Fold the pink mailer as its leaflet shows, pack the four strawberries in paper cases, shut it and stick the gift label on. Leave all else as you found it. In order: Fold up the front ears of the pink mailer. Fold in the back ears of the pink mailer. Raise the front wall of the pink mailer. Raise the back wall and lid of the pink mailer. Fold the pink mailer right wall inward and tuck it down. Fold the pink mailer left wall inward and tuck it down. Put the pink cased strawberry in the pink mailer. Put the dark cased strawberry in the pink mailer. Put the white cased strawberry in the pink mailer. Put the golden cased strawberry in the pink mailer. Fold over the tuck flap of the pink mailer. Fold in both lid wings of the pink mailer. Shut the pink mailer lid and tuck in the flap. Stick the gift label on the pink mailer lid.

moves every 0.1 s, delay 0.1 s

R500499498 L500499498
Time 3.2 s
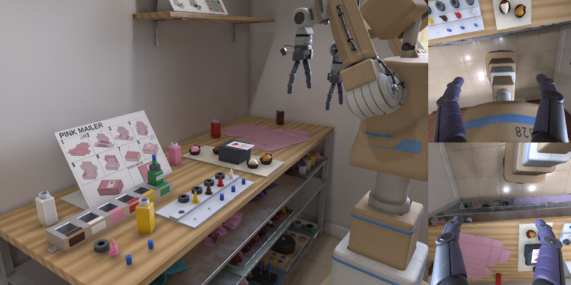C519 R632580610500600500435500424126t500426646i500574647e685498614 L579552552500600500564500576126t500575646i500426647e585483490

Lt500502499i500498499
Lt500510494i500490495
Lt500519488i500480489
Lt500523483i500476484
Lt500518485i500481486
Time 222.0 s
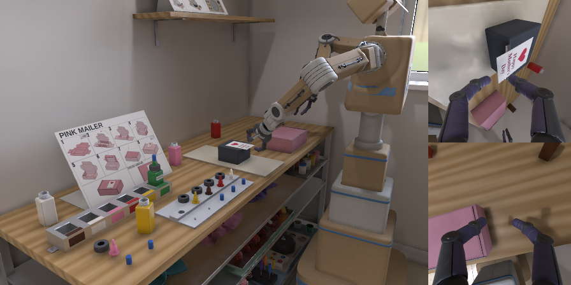C519 R619614716459587529576514563044t500469646i500530647e657520735 L542626607472568568438433541031t500524646i500476647e586539525

L490504509
L490503508500500500500
L494501505
hold
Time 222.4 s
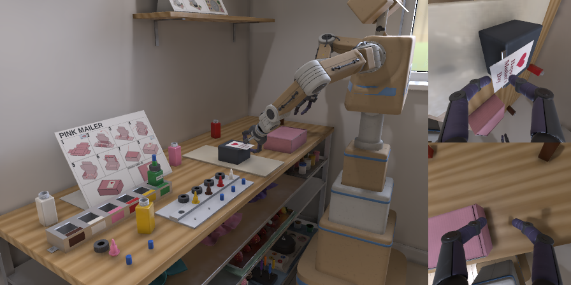C519 R620614716459587529576514563044t500469646i500530647e657520735 L538628610472568568438433541031t500524646i500476647e583541529

hold
hold
hold
Lt500495500i500505500
hold
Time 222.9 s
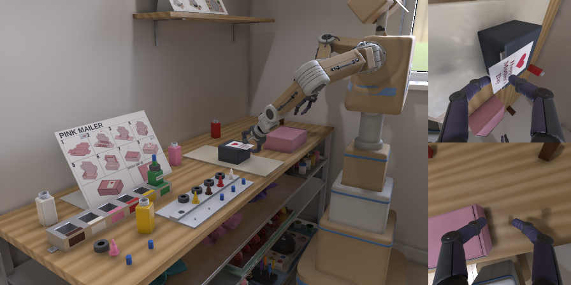C519 R620614716459587529576514563044t500469646i500530647e657520735 L538628610472568568438433541031t500524646i500476647e583541529

Lt500495500i500505500
Lt500495500i500505500
Lt500495500i500505500
Lt500495500i500505500
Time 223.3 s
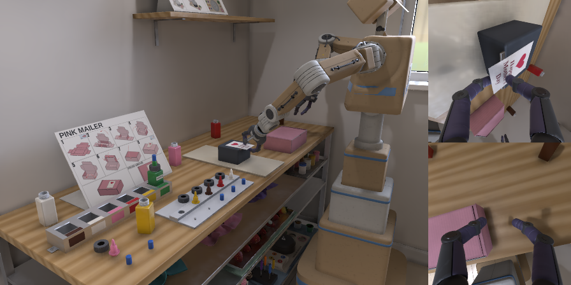C519 R620614716459587529576514563044t500469646i500530647e657520735 L538628610472568568438433541017t500517646i500483647e583541529

Lt500495500i500505500
Lt500495500i500505500
Lt500495500i500505500
Lt500495500i500505500
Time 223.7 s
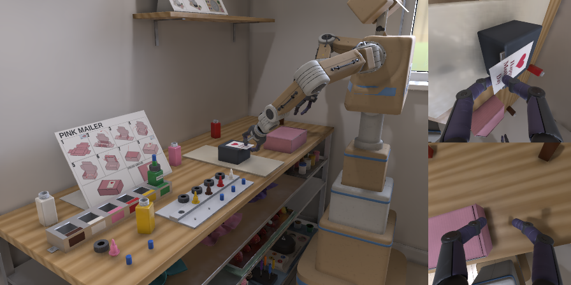C519 R620614716459587529576514563044t500469646i500530647e657520735 L538628610472568568438433541006t500511646i500488647e583541529

Lt500501500i500505500
Lt500498499i500503499
Lt500494497i500508496
Lt500492496i500508495
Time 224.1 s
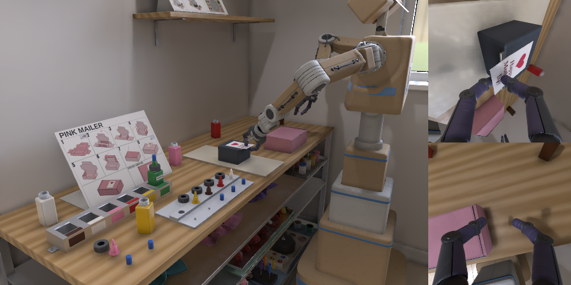C519 R620614716459587529576514563044t500469646i500530647e657520735 L538628610472568568438433541002t500510646i500491647e583541529

Lt500493497
Lt500493498i500508497
hold
hold
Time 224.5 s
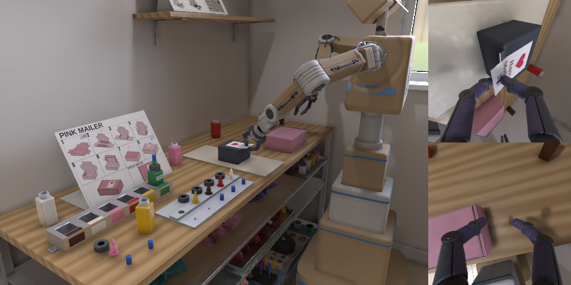C519 R620614716459587529576514563044t500469646i500530647e657520735 L538628610472567568438433541000t500508646i500492646e583541529

hold
Rt500506500i500494500 L502493500
Rt500512500i500488500 L503486499
Rt500512500i500488500 L504480499
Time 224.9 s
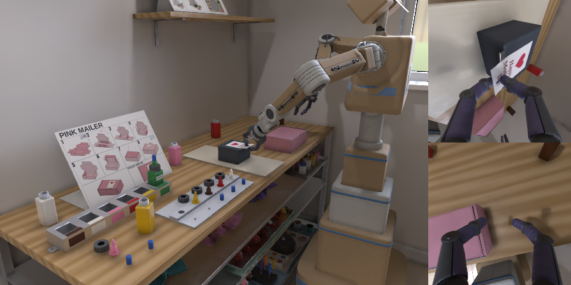C519 R619614716459587529576514563039t500472646i500528647e657520735 L538626610472567568438433541000t500508646i500493646e584540528

Rt500512500i500488500 L505476498t500492497i500507497
Rt500505499i500493498 L503471499t500495498i500504498
Rt500515494i500478491 L503469499t500497499i500502499
Rt500504499i500494498 L505469501i500503499
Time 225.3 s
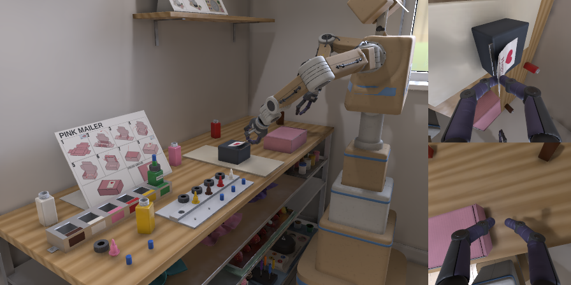C519 R620614716459587529576514564013t500485646i500514646e657520735 L539617609471568568438433541000t500506646i500493646e587536523

Rt500512495i500484493 L508468504
Rt500496502i500505503 L515468513
Rt500504499i500494499 L523469524e496489503
Rt500495503i500507504 L529473534499500499500
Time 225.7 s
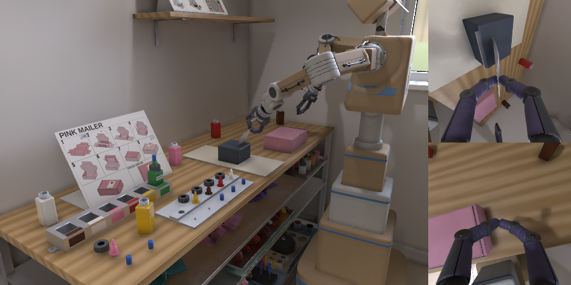C519 R620614716459587529576514563000t500491644i500506643e657520735 L543604612471568568438433541000t500506646i500493646e589531521

L533477539
L536482543499500499500
L536487543499500499500
L537493544
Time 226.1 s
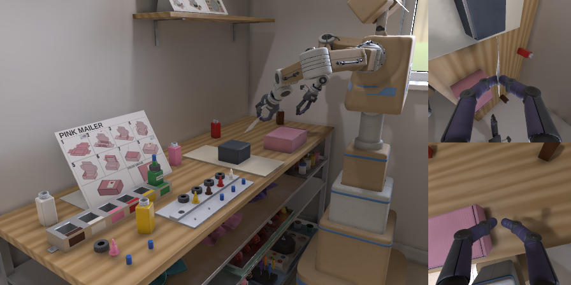C519 R620614716459587529576514563007t500487646i500511646e657520735 L556596628472569567437434541000t500506646i500493646e581529531

L537497544500500498500
L537501544e478495555
L537503544499500499500
L537506543499500499500
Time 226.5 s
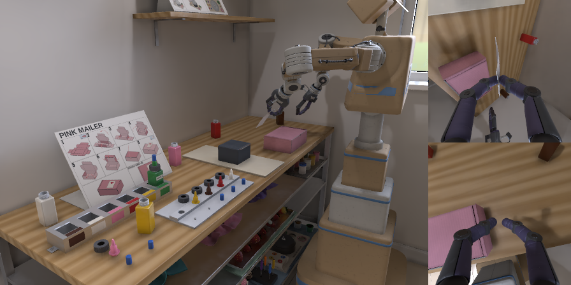C519 R620614716459587529576514563008t500487646i500512647e657520735 L571596647473570567436436542000t500506646i500493646e572527553

L537508543
L537511543499499499500
L537513543
L537515542499500499500
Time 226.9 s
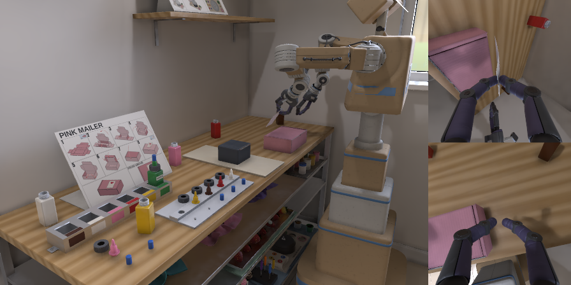C519 R620614716459587529576514563008t500487646i500512647e657520735 L585600665474571565435437542000t500506646i500493646e571529582

L534515538e516510556
L522509524
L510502509t500496498i500505498
L502499499t500497498i500504498
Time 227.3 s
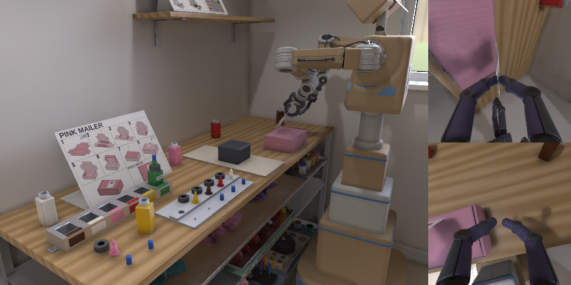C519 R620614716459587529576514563008t500487646i500512647e657520735 L596606678474572565434438543000t500506646i500493646e576532598

Lt500498499
hold
hold
hold
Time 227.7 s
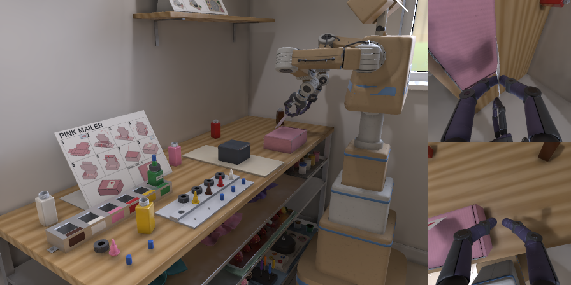C519 R620614716459587529576514563008t500487646i500512647e657520735 L596606678475572565434438543000t500507646i500493646e576532597

L500499498
hold
hold
L501498499
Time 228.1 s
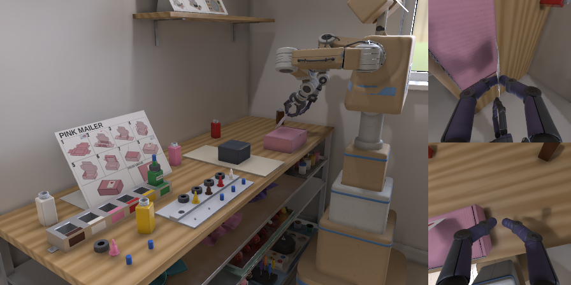C519 R620614716459587529576514563008t500487646i500512647e657520735 L596606678475572565434438543000t500507646i500493646e576532597

hold
R496499495497502499500 L501503499
R486499486490504498500 L502511499500499500500
R478498480485504498500 L503516497
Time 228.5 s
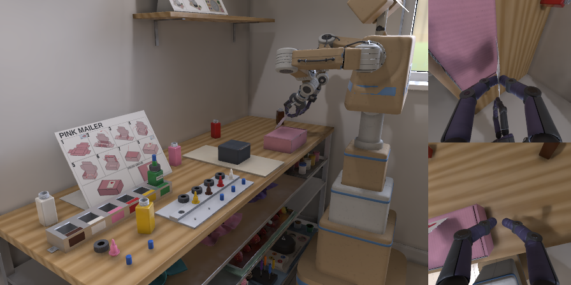C519 R617614714461589525578517560008t500487646i500512647e658520736 L596608677474572565434438542000t500507646i500493646e576534597

R475497478483504497500e506501507 L506519496
R475498478482505497500e503503504 L509519494
R476499478482505498500 L511519492
R476501478482505498500 L512518492
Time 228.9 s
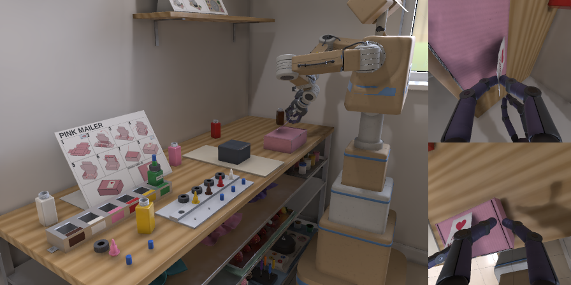C519 R607614704467594505583527549008t500487646i500512647e659521737 L599616675474572565434438542000t500507646i500493646e576541597

R476503479483504497500 L510519493
R475505479483504497500 L509519495
R476506479483505498500 L507517496
R476507478483505498500 L505511497
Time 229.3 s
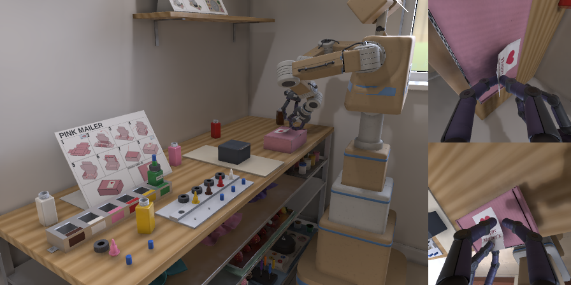C519 R596617695471594484587533536008t500487646i500512647e657528735 L602625673474572565434438542000t500507646i500493646e578547596

R477508479483505498500 L503504498
R479512478486504498500
R482520476 L501499499
R488523479
